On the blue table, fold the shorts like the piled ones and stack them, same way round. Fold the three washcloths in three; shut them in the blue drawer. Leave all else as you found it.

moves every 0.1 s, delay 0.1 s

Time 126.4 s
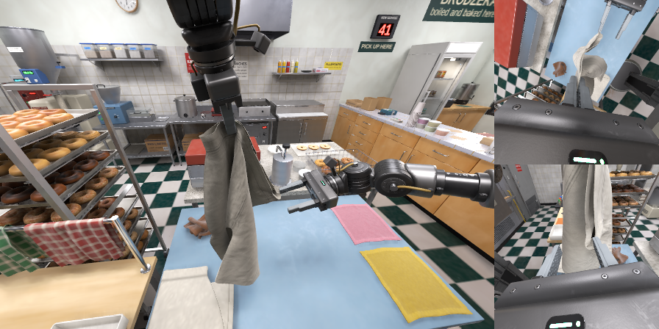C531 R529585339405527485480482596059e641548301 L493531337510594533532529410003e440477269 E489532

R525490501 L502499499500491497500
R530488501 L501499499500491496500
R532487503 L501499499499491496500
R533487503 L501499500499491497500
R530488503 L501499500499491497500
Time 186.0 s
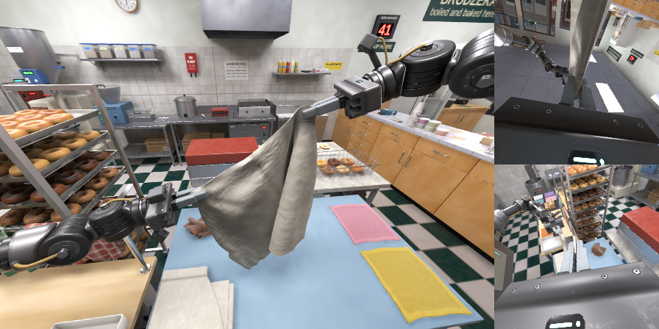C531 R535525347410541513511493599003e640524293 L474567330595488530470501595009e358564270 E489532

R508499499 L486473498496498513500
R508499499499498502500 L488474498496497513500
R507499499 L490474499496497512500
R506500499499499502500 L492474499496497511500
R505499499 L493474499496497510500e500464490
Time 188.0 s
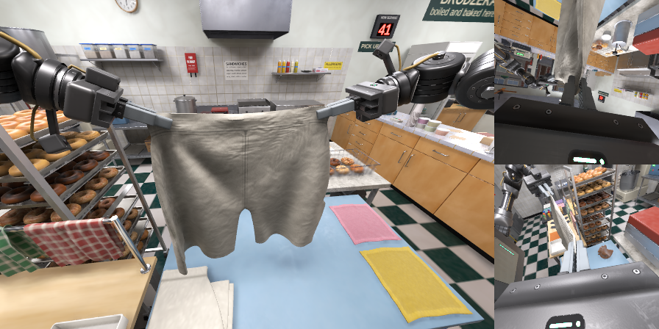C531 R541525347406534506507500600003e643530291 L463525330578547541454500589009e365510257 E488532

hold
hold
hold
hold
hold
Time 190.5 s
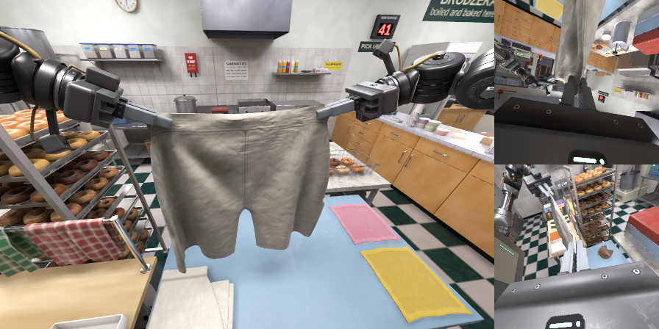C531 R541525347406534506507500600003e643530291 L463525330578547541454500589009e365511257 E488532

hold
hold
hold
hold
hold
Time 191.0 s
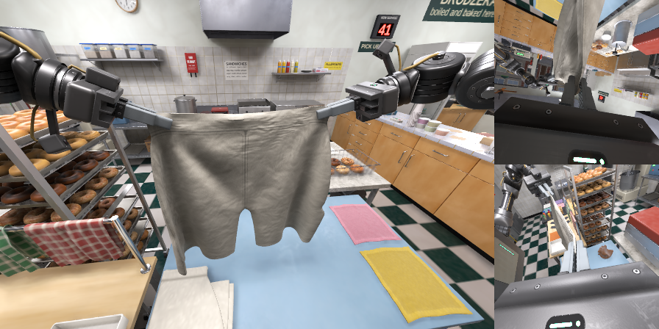C531 R541525347406534506507500600003e643530291 L463525330578547541454500589009e365511257 E488532

hold
hold
hold
hold
hold
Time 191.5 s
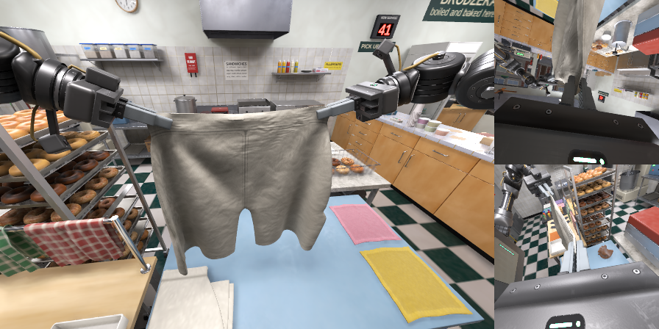C531 R541525347406534506507500600003e643530291 L463525330578547541454500589009e365511257 E488532

hold
hold
hold
hold
hold
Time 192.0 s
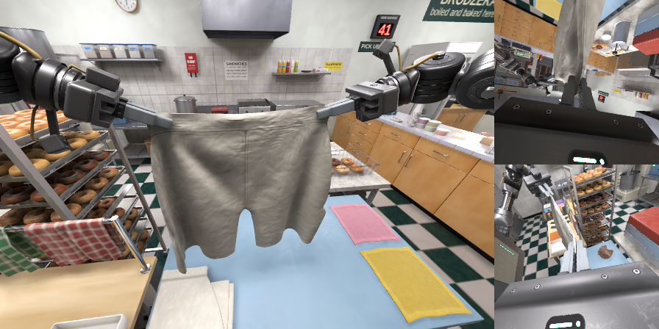C531 R541525347406534506507500600003e643530291 L463525330578547541454500589009e365511257 E488532

hold
hold
hold
hold
hold
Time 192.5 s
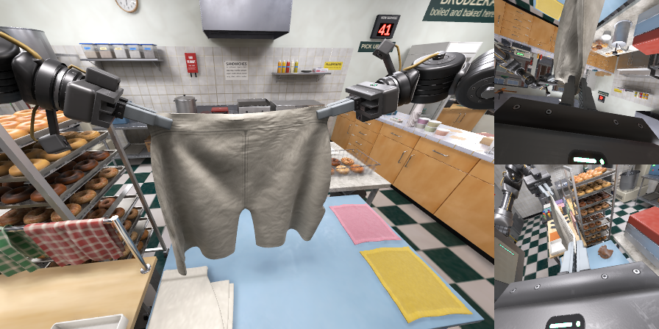C531 R541525347406534506507500600003e643530291 L463525330578547541454500589009e365511257 E488532

hold
hold
hold
hold
hold
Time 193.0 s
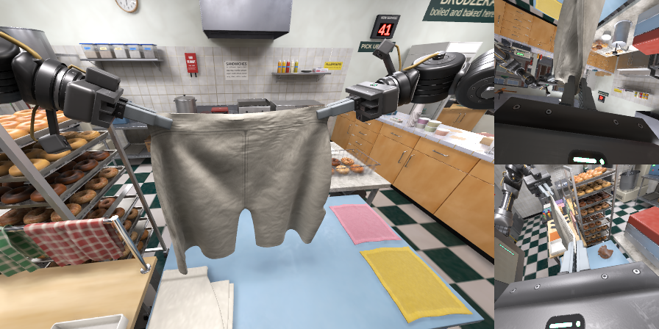C531 R541525347406534506507500600003e643530291 L463525330578547541454500589009e365511257 E488532

hold
hold
hold
hold
hold
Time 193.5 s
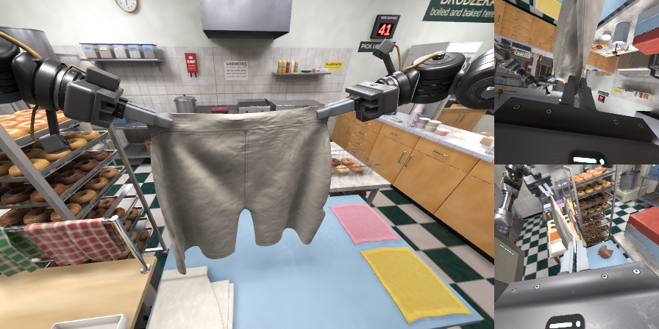C531 R541525347406534506507500600003e643530291 L463525330578547541454500589009e365511257 E488532

hold
hold
hold
hold
hold
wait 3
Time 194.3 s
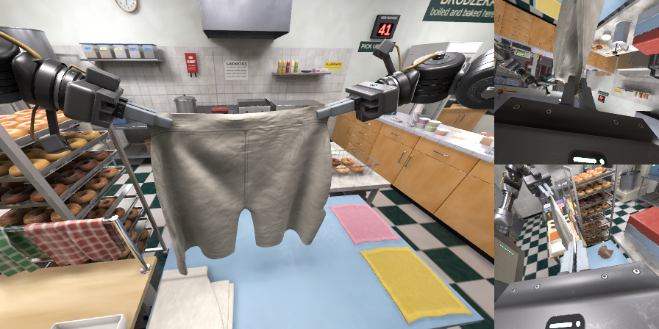C531 R541525347406534506507500600003e643530291 L463525330578547541454500589009e365511257 E488532

hold
hold
hold
hold
L501500500
L503500500
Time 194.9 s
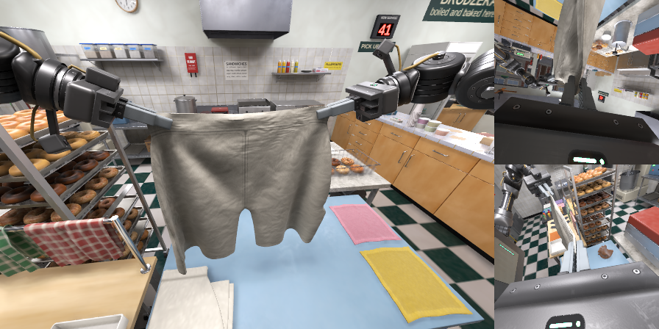C531 R541525347406534506507500600003e643530291 L464525330578547541454500589009e365510257 E488532

L503500500
hold
hold
hold
hold
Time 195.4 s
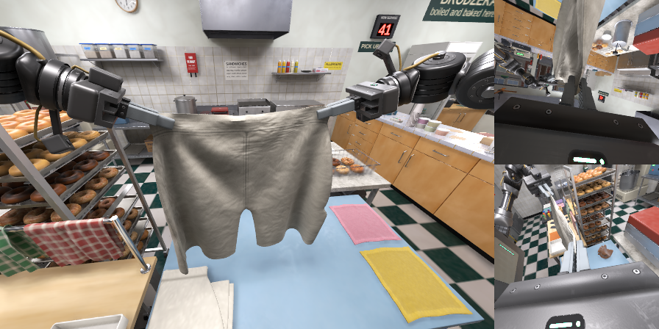C531 R541525347406534506507500600003e643530291 L464525330578547541454500589009e365510258 E488532

hold
hold
L499500499
hold
hold
hold
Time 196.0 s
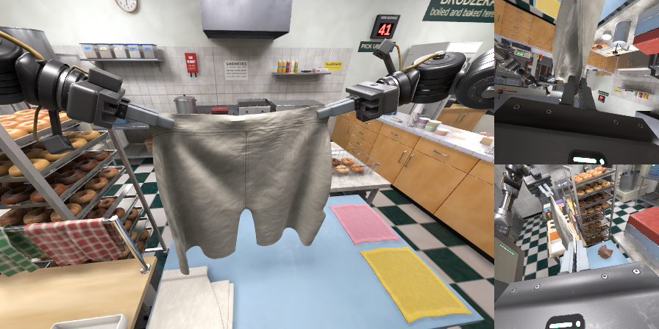C531 R541525347406534506507500600003e643530291 L464525330578547541454500589009e365511258 E488532

L500499499
L500499499
hold
B500500497
B500500491
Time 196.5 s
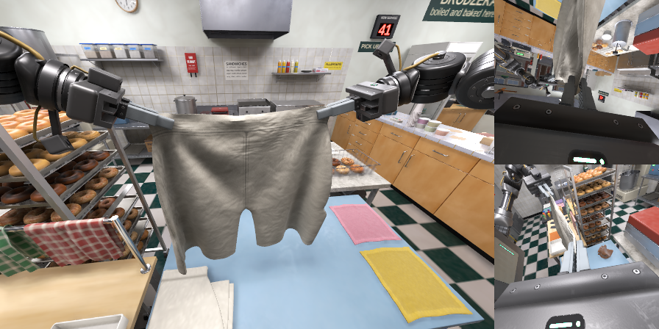C531 R541525347406534506507500600003e643530291 L464525330578547541454500589009e365510258 E488532

B500500483
B500500476
R503500500 B500500470
B500500464
R502500500500501500500 B500500458
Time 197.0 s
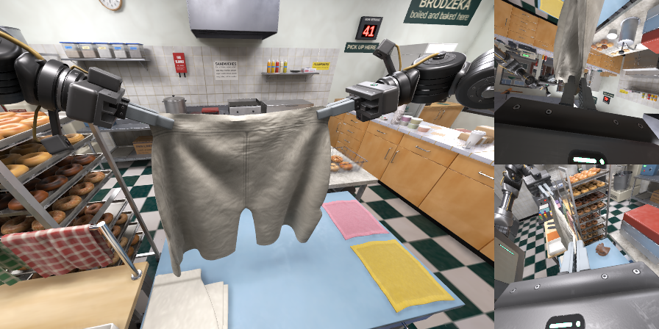C531 R542525347406534506507500600003e643530291 L464525330578547541454500589009e365510258 E489532

R501499499 L501500500 B500500452
B500500447
B500500441
L501499499 B500500436
B500500431
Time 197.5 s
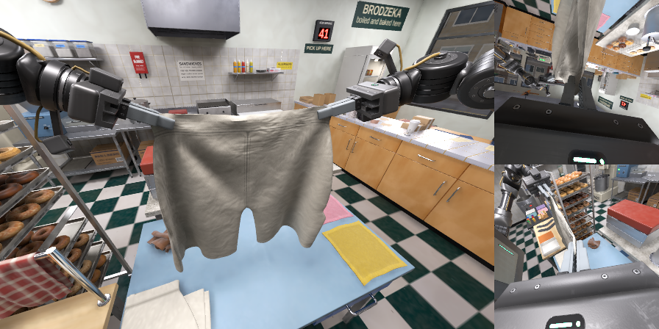C531 R542525347406534507507500600003e645530287 L465525330578547541454500589009e367510261 E489532

B500500426
R502500499 B500500424
B500500421
B500500418
B500500415
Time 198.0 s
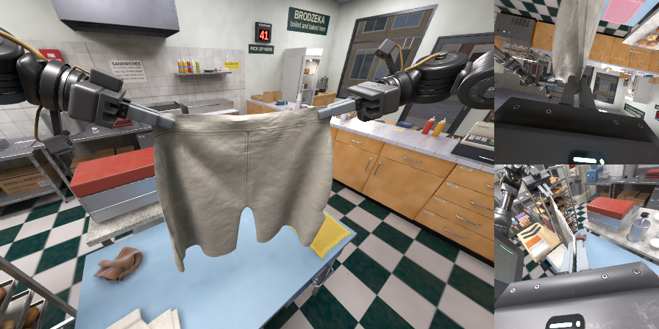C531 R542525346406534507507500600003e646530286 L465525330578547541454500589009e367510262 E488532

B500500413
R501499499 B500500412
B500500410
B500500410
B500500411
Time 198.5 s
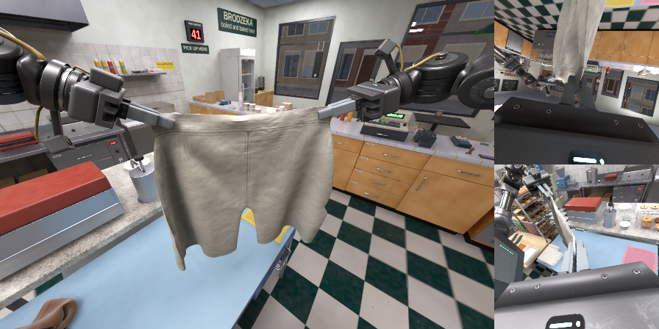C531 R542525346406534507507500600003e646530286 L465525330578547541454500589009e367510262 E488532

B500500413
B500500413
B500500415
B500500418
B500500422
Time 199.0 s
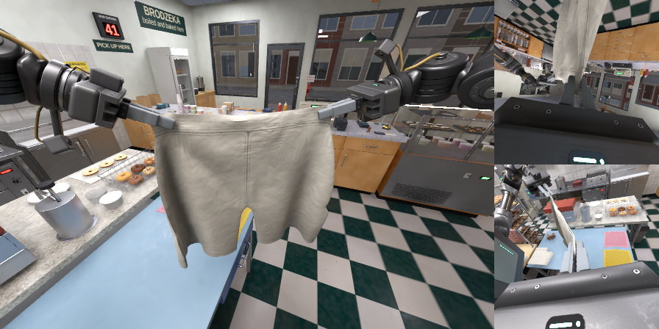C531 R542525346406534507507500600003e646530286 L465525330578547541454500589009e367510262 E488532

B500500425
B500500429
R499499499 B500500432
B500500436
B500500442
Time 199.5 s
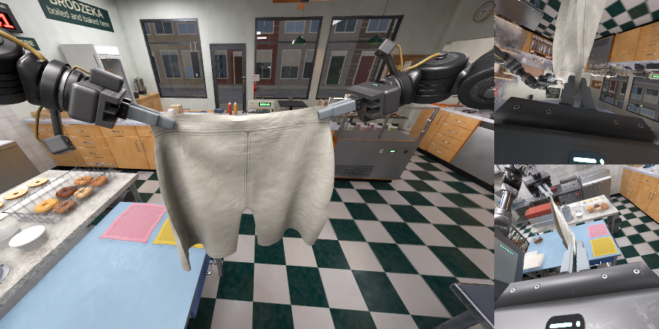C531 R542525346406534507507500600003e645530288 L465525330578547541454500589009e366510261 E488532

B500500448
B500500454
B500500460
B500500466
R499499500 L498499499 B500500473
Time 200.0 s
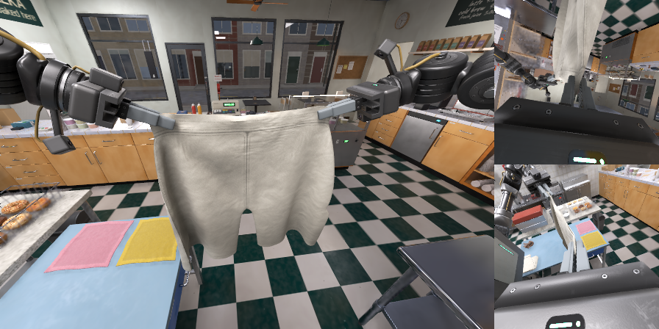C531 R542525346406534507507500600003e644530289 L465525330578547541454500589009e366510260 E488532

R498499500 B500500479
L498499499 B500500486
L497500499 B500500493
B503500498
B510500500
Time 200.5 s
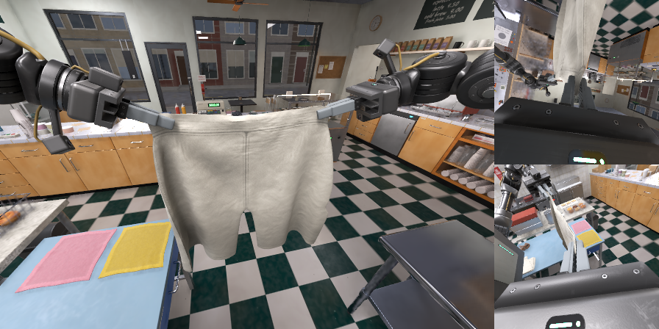C531 R541525347406534507507500600003e643530291 L464525330578547541454500589009e365511258 E488532

B520500501
R499501504499500500500 B530500501
B540500501
B549500501
B556500502
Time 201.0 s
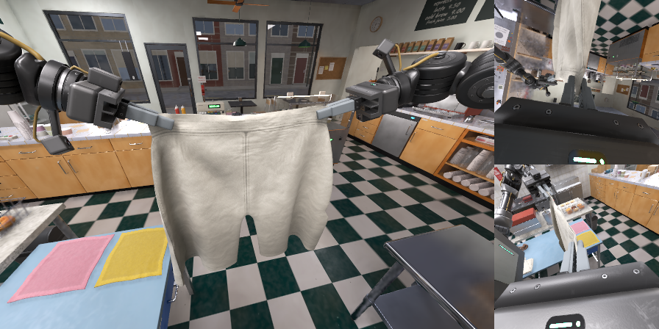C531 R541524347406534507507500600003e642530295 L464525330578547541454500589009e364511262 E488532

B562500502
B567500501
B569500501
B571500501
B571500502
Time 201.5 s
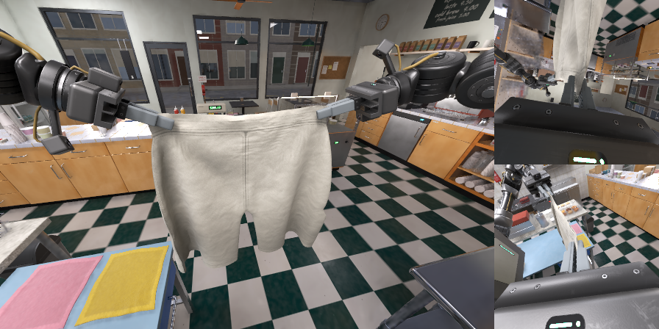C531 R541525347406534507507500600003e643530291 L464525330578547541454500589009e365511258 E488532

B570500501
B567500501
B563500501
B557500501
B549500501
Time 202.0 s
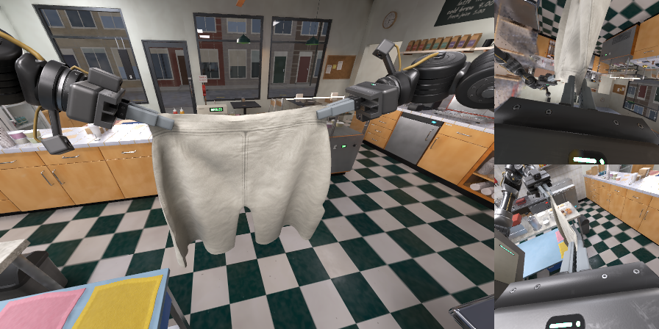C532 R541525347406534506507501600003e643529293 L464525330578547541454500589009e365511260 E488532

B541500501
B531500501
B521500500
B511500500
B503500502
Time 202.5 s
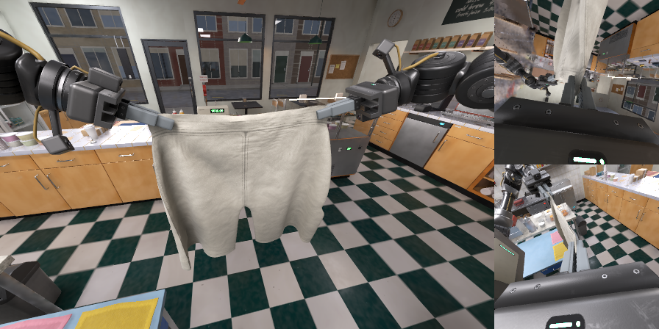C532 R541525346406534506507501600003e643529290 L464525330578547541454501589009e365510257 E489532

R502498495 B500500507
B499500513
B500500521
R498500502 B500500528
B500500535
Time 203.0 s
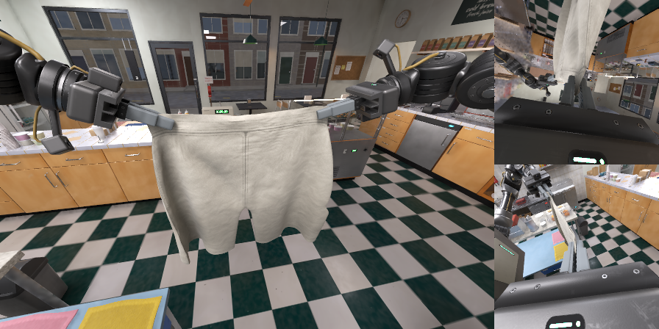C531 R541525347406534507507500600003e642530293 L464525330578547541454500589009e364511257 E488532

R498500501 L497500500 B500500541
B500500547
B500500553
R499499498 L499499498500499500500 B500500559
L498499499 B500500563
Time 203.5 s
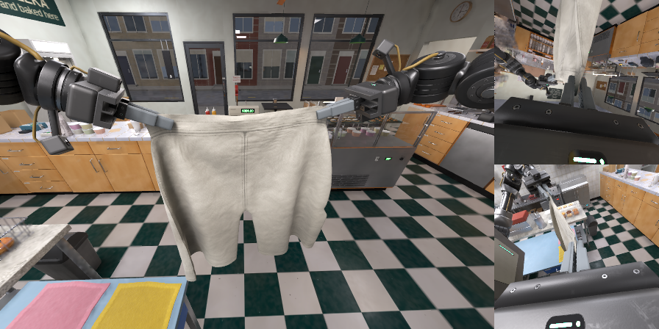C531 R541525347406534507507500600003e641530294 L464525330578547541454500589009e364511255 E488532

B500500568
R499499501500499500500 B500500572
B500500577
B500500581
B500500583
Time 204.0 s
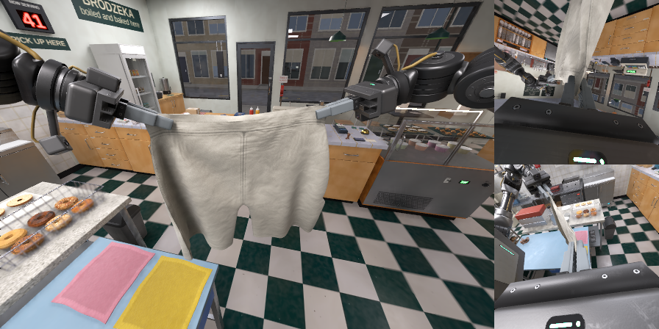C532 R541525347406534506507500600003e640529295 L464525329578547541453500588009e363511253 E488532

B500500584
B500500587
R500500499 L499500499 B500500587
B500500589
B500500589
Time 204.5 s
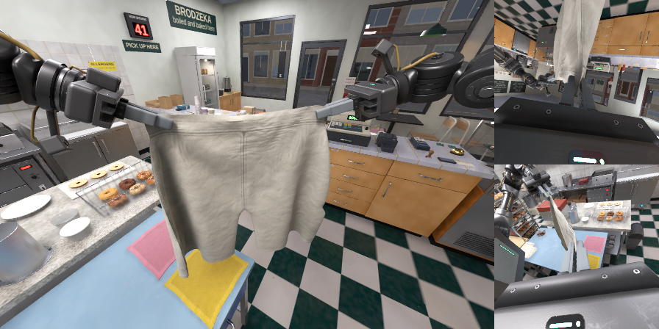C531 R541525347406534506507500600003e640529296 L464525330578547541453500588009e363511252 E488532

B500500587
B500500587
B500500586
B500500584
B500500580
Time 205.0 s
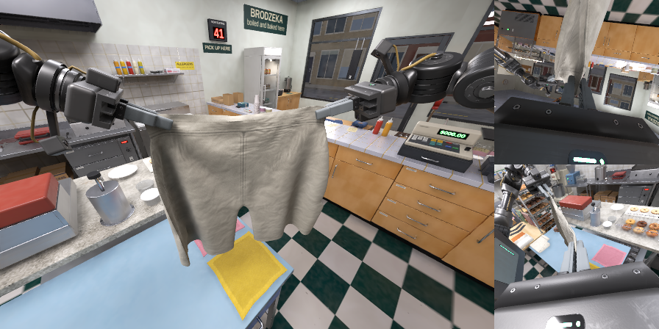C531 R541525347406534506507500600003e640529296 L464525330578547541453500588009e364511253 E488532

B500500576
B500500573
B500500568
L501499499 B500500564
R502499499 B500500559
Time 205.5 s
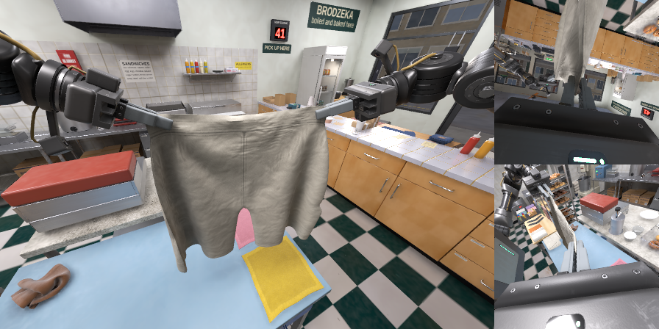C531 R541525347406534506507500600003e641529295 L464525330578547541453500588009e364511254 E489532

B500500553
B500500548
L501499499 B500500541
B500500534
R502500499 B500500528
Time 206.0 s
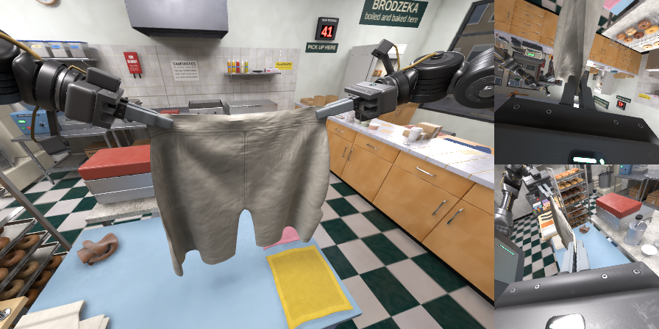C531 R541525347406534506507500600003e642529293 L464525330578547542453500588009e365511256 E489532

B500500522
B500500515
R502499499 L501500500 B500500507
hold
hold
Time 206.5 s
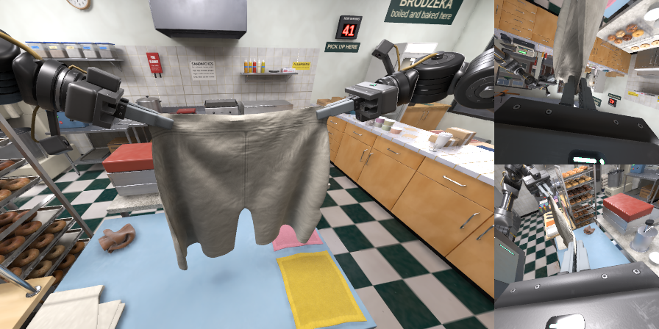C531 R541525347406534506507500600003e643530291 L464525330578547541453500588009e365511258 E489532

hold
L500499499
hold
hold
hold
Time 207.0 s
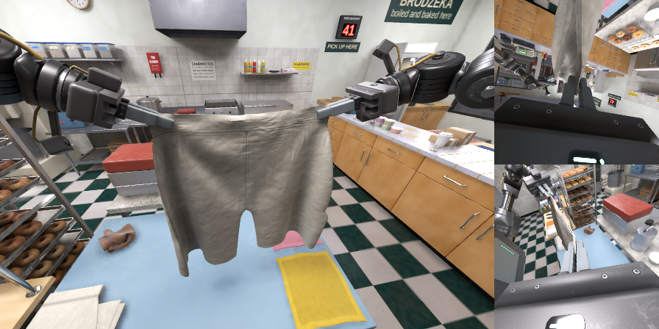C531 R542525347406534506507500600003e643530291 L464525330578547541453500588009e365510258 E488532

hold
hold
hold
hold
hold
